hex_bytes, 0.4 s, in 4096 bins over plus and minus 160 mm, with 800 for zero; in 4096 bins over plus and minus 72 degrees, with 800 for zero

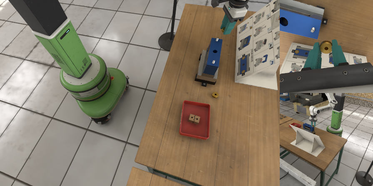R 353 557 630, 1 100 1, -12 0 99, 28. Base. Camera 1561, -7 87 48, 100 8 0

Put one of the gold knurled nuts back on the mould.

8DC78278180A8042D1FFF800800800
